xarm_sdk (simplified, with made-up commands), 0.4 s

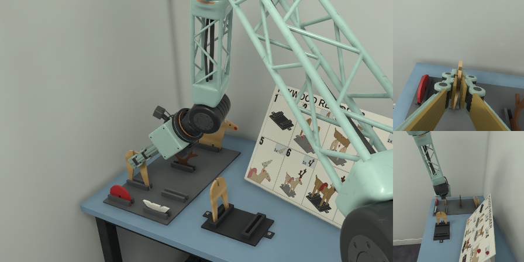R 880 -459 93, 78 2 -62, 2 -100 0, 5. Camera -16 448 845, 53 -71 -47, -82 -56 -8
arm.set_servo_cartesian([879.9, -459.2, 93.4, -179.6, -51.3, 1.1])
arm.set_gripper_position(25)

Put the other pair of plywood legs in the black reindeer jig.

arm.set_servo_cartesian([878.6, -459.5, 124.8, -179.7, -51.4, 0.8])
arm.set_gripper_position(0)
